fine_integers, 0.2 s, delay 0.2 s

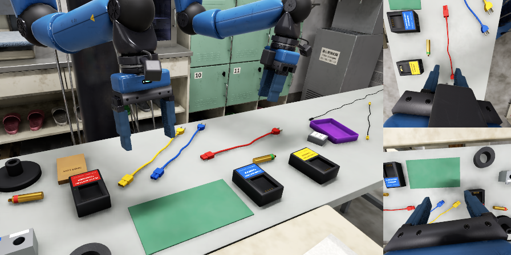R 507 -85 956, 20 0 -98, 1 -100 1, 80. L 455 299 950, 2 -21 -98, -95 30 -8, 38. Base. Camera 927 -276 1225, -72 50 -48, 55 83 3
50655,-8490,95602,31198,167,3202,8000,45518,29919,94996,17816,-24366,2699,3809,0,0,0

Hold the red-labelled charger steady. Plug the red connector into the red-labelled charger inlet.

47976,-16098,90751,30641,-962,6155,8000,44995,19179,89985,19343,-20420,4633,3609,-7,12,3
